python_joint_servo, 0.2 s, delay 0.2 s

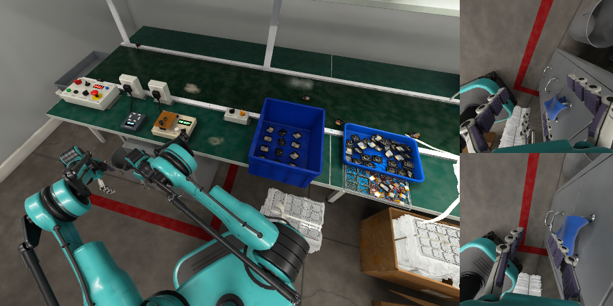R joints -26 78 140 2 84 -18, 645 124 545, 7 7 -99, 69 -72 0, 55. L joints 11 76 130 7 93 -112, 707 281 596, -3 -14 -99, 98 -18 0, 116. Torso joints 30. Camera 38 -32 1524, 48 -27 -84, -48 -88 0
right.servo_j([-0.446, 1.358, 2.436, 0.033, 1.471, -0.322])
right.gripper.move(0.055)
left.servo_j([0.199, 1.328, 2.266, 0.131, 1.621, -1.949])
left.gripper.move(0.116)
torso.move(0.030)

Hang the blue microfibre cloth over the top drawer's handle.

right.servo_j([-0.474, 1.214, 2.402, 0.030, 1.469, -0.293])
right.gripper.move(0.074)
